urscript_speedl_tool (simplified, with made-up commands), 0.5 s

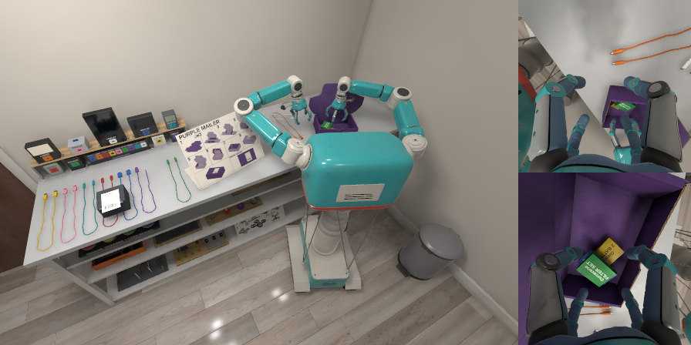R 466 862 1276, 0 100 1, -48 1 -88, 81, tips 0 -48 123, 47 0 123, 0 47 123, -46 0 123. L 237 788 1165, 29 96 4, -79 21 58, 73, tips 0 43 123, 43 0 123, 0 -43 123, -44 0 123. Base. Camera 973, 0 73 69, 100 0 0

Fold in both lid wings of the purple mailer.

right: speedl(in_tool([0.126, -0.093, -0.108, 0.07, -0.30, -0.84]), a=5)
right: rq_move(160)
right: set_thumb([0.000, 0.027, 0.000])
right: set_index([-0.035, 0.000, 0.000])
right: set_middle([0.000, -0.035, 0.000])
right: set_ring([0.034, 0.000, 0.000])
left: speedl(in_tool([-0.242, 0.044, -0.036, 0.17, -0.12, 0.22]), a=5)
left: rq_move(178)
left: set_thumb([0.000, -0.031, 0.000])
left: set_index([-0.029, 0.000, 0.000])
left: set_middle([0.000, 0.029, 0.000])
left: set_ring([0.032, 0.000, 0.000])
set_base([0.000, 0.000, 0.000])
